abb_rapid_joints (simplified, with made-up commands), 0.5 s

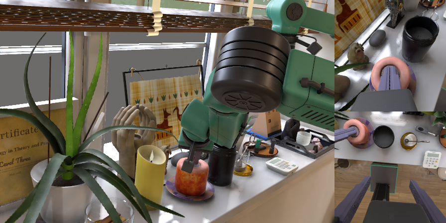R joints 113 31 -95 84 -71 99 -127, 427 -61 266, 0 0 -100, 0 -100 0, 80. L joints -64 132 37 115 73 -11 21, 534 87 95, 41 -54 -73, -81 -58 -2, 0. Torso joints 836. Camera 4 776 497, 65 -69 -30, -70 -70 10
T_ROB_R: MoveAbsJ [112.9,31.2,-95.4,83.8,-71.2,98.5,-126.9], v10, fine, tool0;
T_ROB_R: g_MoveTo 80.0;
T_ROB_L: MoveAbsJ [-63.7,132.3,36.7,115.3,73.5,-10.8,21.3], v10, fine, tool0;
T_ROB_L: g_MoveTo 0.0;
Set_torso [835.9];

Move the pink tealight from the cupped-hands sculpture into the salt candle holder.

T_ROB_R: MoveAbsJ [112.7,30.9,-95.5,83.3,-71.3,98.5,-127.2], v10, fine, tool0;
T_ROB_L: MoveAbsJ [-66.8,132.1,37.4,114.0,67.7,-10.7,25.7], v30, fine, tool0;
T_ROB_L: g_MoveTo 0.4;
